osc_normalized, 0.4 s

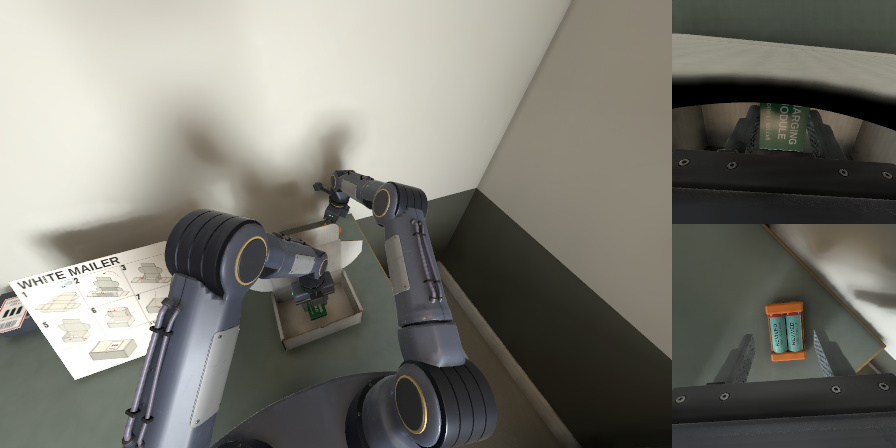R 691 -246 55, 14 16 -98, 73 -69 -1, 62. L 403 -92 51, 0 0 -100, 1 -100 0, 49. Base. Camera 49 -29 788, 64 -23 -74, -34 -94 0

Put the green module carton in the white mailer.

[0.000, 0.000, 0.000, 0.000, 0.000, 0.000, -0.13, 0.002, 0.001, -0.173, 0.004, 0.004, -0.001, -0.17, 0.000, 0.000, 0.000]
